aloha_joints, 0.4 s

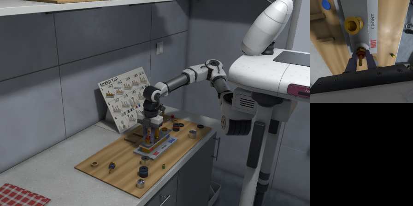R joints 54 110 -89 127 -75 75 156, 620 81 94, 4 5 -100, -99 -10 -5, 25. Torso joints 596. Base. Camera -73 1123 801, 50 -78 -39, -84 -55 3
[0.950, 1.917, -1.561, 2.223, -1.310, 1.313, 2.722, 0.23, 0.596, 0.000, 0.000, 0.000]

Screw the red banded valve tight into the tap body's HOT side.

[0.956, 1.913, -1.558, 2.226, -1.319, 1.306, 2.715, 0.32, 0.596, 0.000, 0.000, 0.000]
